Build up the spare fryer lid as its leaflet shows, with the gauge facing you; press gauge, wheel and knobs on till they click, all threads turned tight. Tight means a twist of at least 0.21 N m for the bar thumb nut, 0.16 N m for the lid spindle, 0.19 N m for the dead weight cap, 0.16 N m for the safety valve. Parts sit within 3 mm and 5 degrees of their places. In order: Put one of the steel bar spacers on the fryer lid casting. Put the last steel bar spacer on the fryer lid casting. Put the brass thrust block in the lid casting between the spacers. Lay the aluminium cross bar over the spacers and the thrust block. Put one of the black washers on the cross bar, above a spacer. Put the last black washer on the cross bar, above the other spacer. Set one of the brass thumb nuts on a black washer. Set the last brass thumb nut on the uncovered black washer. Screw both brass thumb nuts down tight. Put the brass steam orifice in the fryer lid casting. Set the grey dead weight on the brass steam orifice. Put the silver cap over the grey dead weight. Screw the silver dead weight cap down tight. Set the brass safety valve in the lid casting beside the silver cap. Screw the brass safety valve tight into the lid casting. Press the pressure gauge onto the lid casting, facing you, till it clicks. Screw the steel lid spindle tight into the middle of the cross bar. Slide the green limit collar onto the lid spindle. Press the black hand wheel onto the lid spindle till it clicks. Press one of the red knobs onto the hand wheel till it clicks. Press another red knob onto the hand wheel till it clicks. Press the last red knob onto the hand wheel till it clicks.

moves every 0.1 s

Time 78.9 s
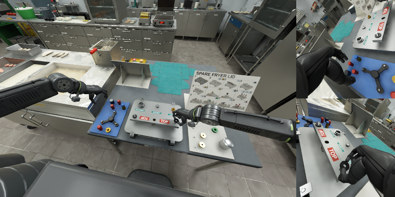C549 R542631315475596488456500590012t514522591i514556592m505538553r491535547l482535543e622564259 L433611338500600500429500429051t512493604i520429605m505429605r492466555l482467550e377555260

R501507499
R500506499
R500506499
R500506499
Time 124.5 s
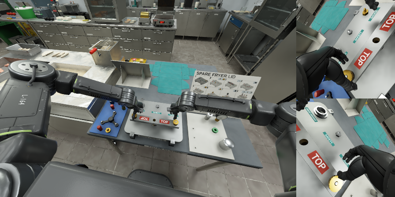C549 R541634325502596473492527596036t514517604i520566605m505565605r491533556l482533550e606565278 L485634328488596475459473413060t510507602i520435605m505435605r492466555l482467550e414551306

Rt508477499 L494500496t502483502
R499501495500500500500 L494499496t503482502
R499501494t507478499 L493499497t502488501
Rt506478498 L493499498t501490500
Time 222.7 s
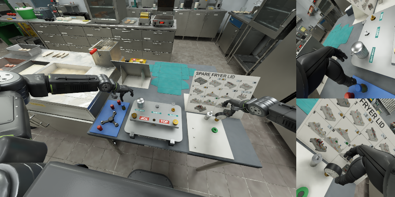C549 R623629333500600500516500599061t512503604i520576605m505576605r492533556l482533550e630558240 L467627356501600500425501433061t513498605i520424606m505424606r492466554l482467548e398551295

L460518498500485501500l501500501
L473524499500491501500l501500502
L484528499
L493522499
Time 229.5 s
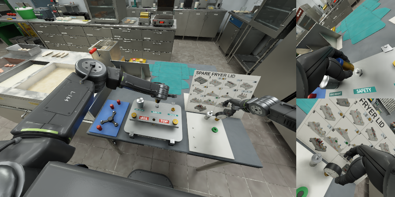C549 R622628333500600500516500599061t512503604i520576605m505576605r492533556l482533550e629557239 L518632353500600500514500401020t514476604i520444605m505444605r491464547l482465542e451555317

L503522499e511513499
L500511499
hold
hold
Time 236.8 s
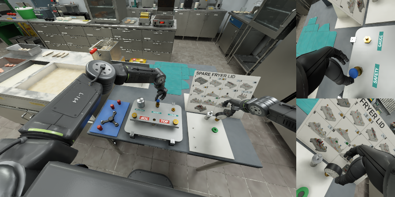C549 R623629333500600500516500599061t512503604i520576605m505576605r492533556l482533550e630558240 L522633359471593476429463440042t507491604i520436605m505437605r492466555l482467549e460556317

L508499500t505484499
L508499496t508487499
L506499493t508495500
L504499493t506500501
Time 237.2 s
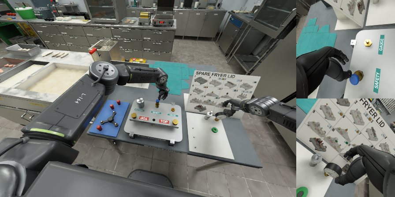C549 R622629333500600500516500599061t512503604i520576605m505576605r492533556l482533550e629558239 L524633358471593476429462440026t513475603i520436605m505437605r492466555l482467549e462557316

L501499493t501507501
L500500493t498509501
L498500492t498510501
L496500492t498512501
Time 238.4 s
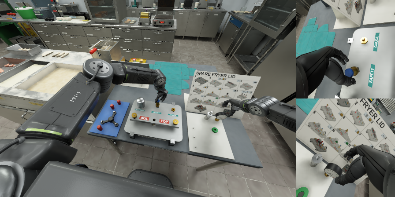C549 R622629333500600500516500599061t512503604i520576605m505576605r492533556l482533550e630558240 L522633355471593476429463440046t511495604i520436605m505437605r492466555l482467549e458555317

L497499505t502490500
L498499506t502491500
L500499506t501490500
L503500506t500488499
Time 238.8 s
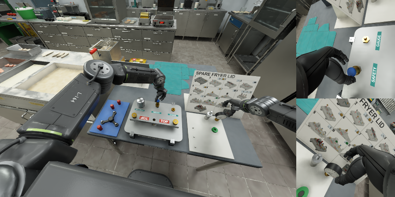C549 R623629333500600500516500599061t512503604i520576605m505576605r492533556l482533550e630558240 L521633357471593476429463440044t513493605i520436605m505437605r492466555l482467549e458556317

L505500505t500486499
L508500503t500484499
L509499500t503483499
L509499498t506483498
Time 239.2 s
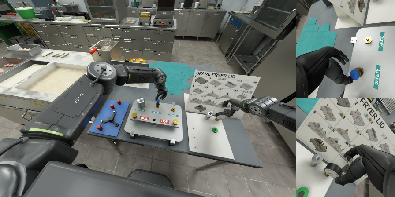C549 R623629333500600500516500599061t512503604i520576605m505576605r492533556l482533550e630558240 L523633359471593476429463440039t506488604i520436605m505437605r492466555l482467549e461557316

L508499495t509486498
L507500492t510493499
L504499491t508500500
L500499492t501507502
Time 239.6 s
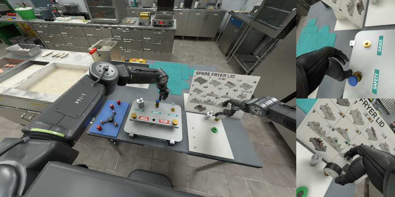C549 R622629333500600500516500599061t512503604i520576605m505576605r492533556l482533550e629558239 L525634358471593476429463440025t515474602i520436605m505437605r492466555l482467549e462557316

L498499493t498509502
L497500493t496509501
L495500493t496511501
L493500493t497513502
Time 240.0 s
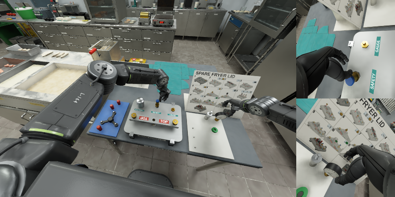C549 R622629333500600500516500599061t512503604i520576605m505576605r492533556l482533550e629558239 L525633355471593476429463440026t514475603i520436605m505437605r492466555l482467549e460556316

L491500494t497516502
L489500496t496518502
L488500500t493517501
L490500503
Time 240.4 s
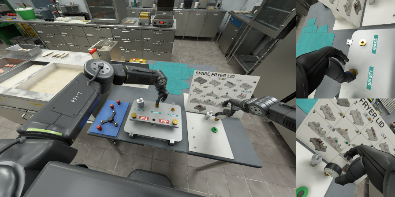C549 R622629333500600500516500599061t512503604i520576605m505576605r492533556l482533550e629558240 L522634355471593476429463440042t515491605i520436605m505437605r492466555l482467549e457555317

L493500504t494504499
L495500504t499496500
L497499504t502492500
L498499505t503491500
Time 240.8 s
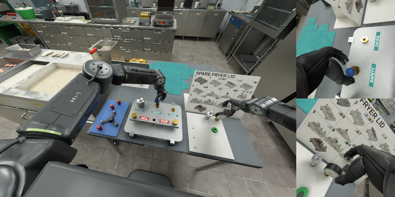C549 R622629333500600500516500599061t512503604i520576605m505576605r492533556l482533550e629558240 L521634356471593476429463440044t510493605i520436605m505437605r492466555l482467549e457556317

L500499506t503491500
L502499506t502489499
L504499505t501488499
L507499504t501486499
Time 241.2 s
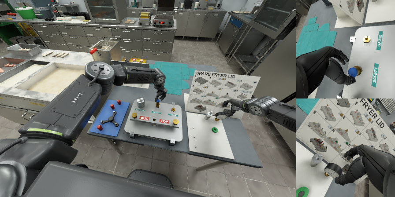C549 R623629333500600500516500599061t512503604i520576605m505576605r492533556l482533550e630558240 L521634358471593476429463440044t511493605i520436605m505437605r492466555l482467549e459557317

L509499502t503484499
L509499499t505483499e512501499
L509499496t508483499e511499499
L508499493t511487499
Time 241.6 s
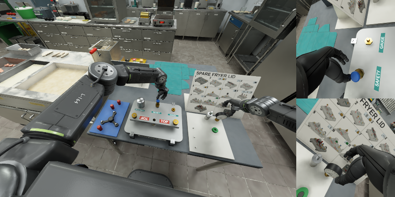C549 R623629333500600500516500599061t512503604i520576605m505576605r492533556l482533550e630558239 L524634359471593476429463441030t507479603i520436605m505437605r492466555l482467549e462557316

L506499491t511495499
L502499491t505503500
L499499492t498509501
L497500493t496510502
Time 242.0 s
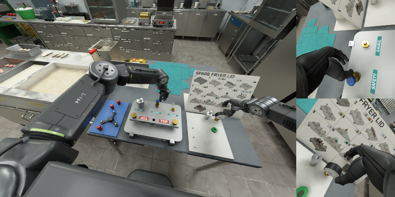C549 R622629333500600500516500599061t512503604i520576605m505576605r492533556l482533550e629558240 L525634357471593476429463440027t517476603i520436605m505437605r492466555l482467549e461556316

L495500493t496509501
L493500493t496511502
L491500494t496513502
L490500496t495515502
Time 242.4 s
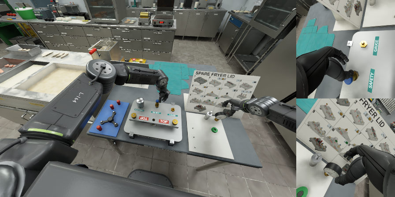C549 R622629333500600500516500599061t512503604i520576605m505576605r492533556l482533550e629558240 L524634355471593476429463440029t517478604i520436605m505437605r492466555l482467549e459555316

L489500499t493514501
L489500502t492512500
L492500503t492506499
L495500502t495501499
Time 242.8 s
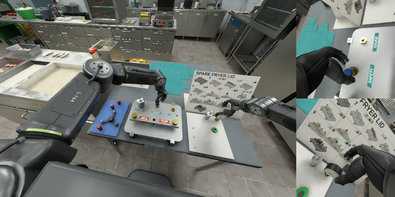C549 R622629333500600500516500599061t512503604i520576605m505576605r492533556l482533550e630558240 L522634355471593476429463440044t510493605i520436605m505437605r492466555l482467549e458555317

L498499500t500496500
Lt503493500
Lt504492500
Lt504492500
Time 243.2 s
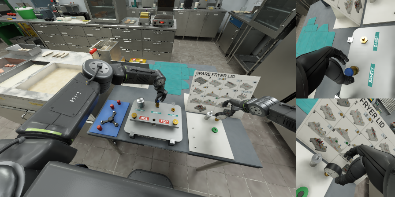C549 R622629333500600500516500599061t512503604i520576605m505576605r492533556l482533550e629558240 L521634355471593476429463440042t509491604i520436605m505437605r492466555l482467549e457555317

L499499500t504491500
L499499502t504491500
L499500504t504490499
L499500506t504490499
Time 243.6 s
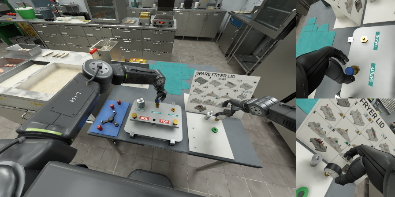C549 R623629333500600500516500599061t512503604i520576605m505576605r492533556l482533550e630558240 L521634356471593476429463440041t512490605i520436605m505437605r492466555l482467549e457555317

L501500507t503488499
L503500507t502487499
L505499506t500484498
L507499505t499482498
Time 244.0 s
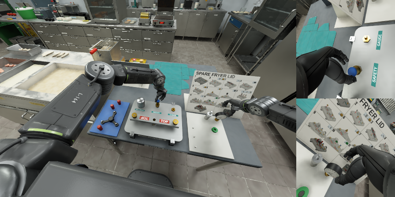C549 R623629333500600500516500599061t512503604i520576605m505576605r492533556l482533550e630558240 L521634358471593476429462440044t514493605i520436605m505437605r491466555l482467549e459557317

L509499503t500480498
L510499500t504480498
L510499496t508482498
L508499493t508491498
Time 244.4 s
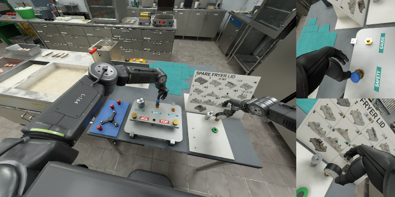C549 R623629333500600500516500599061t512503604i520576605m505576605r492533556l482533550e630558239 L523634359471593476429463441027t509476603i520436605m505437605r492466555l482467549e462558316

L504499492t504502500
L501499493t499511502
L499500493t498513502
L498500493t497510502
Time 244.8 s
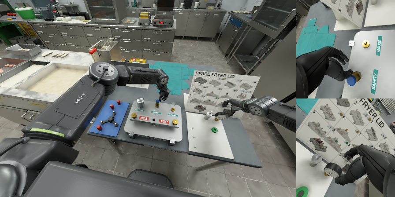C549 R622629333500600500516500599061t512503604i520576605m505576605r492533556l482533550e629558240 L525634357471593476429463440026t514475603i520436605m505437605r492466555l482467549e462557316

L496500492t498512502
L493500492t498514502
L491500493t498516502
L489500495t497519502e496496501
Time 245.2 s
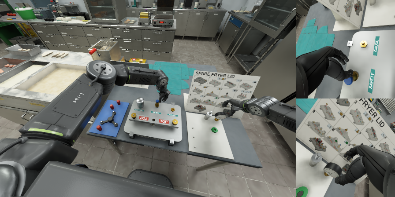C549 R622629333500600500516500599061t512503604i520576605m505576605r492533556l482533550e629558239 L524634355471593476429463440026t515476603i520436605m505437605r492466555l482467549e459556316

L489500498t495518501
L490500501t494513499
L492499503t495505499
L494500504t499495500
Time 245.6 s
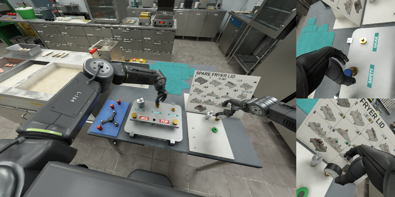C549 R622628333500600500516500599061t512503604i520576605m505576605r492533556l482533550e630558240 L522634355471593476429463440046t512495605i520436605m505437605r492466555l482467549e458555317

L496499504t501491500
L497499505t502491500
L498499506t502492500
L501499507t501491500
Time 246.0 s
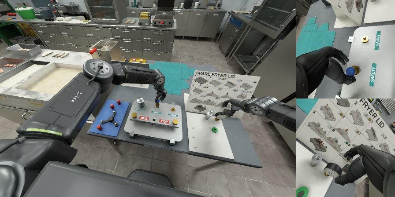C549 R622629333500600500516500599061t512503604i520576605m505576605r492533556l482533550e630558240 L521634357471593476429463440043t513492605i520436605m505437605r492466555l482467549e458555317

L504499506t500489499
L506499504t500487499
L507499502t501485499
L508499500t504484499
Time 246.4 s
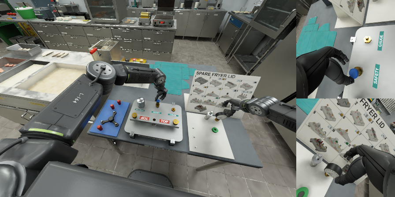C549 R623629333500600500516500599061t512503604i520576605m505576605r492533556l482533550e630558240 L522634359471593476429463440043t509492604i520436605m505437605r491466555l482467549e460557317

L509499498t507484499
L509500495t509485499
L508500492t511488499
L506500490t512494499
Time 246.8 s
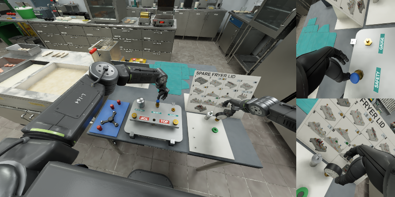C549 R623629332500600500516500599061t512503604i520576605m505576605r492533556l482533550e630558239 L524634359471593476429463441029t506478603i520436605m505437605r492466555l482467549e462557316

L502499490t512500500
L499499492t505505501
L496500493t498509502
L495500494t495509502
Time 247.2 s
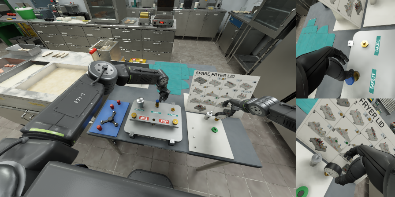C549 R622629333500600500516500599061t512503604i520576605m505576605r492533556l482533550e629558240 L525634356471593476429463440028t518477603i520436605m505437605r492466555l482467549e461556316

L494500494t494508501
L492500495t493509501
L490500497t493511501
L489499500t492511500
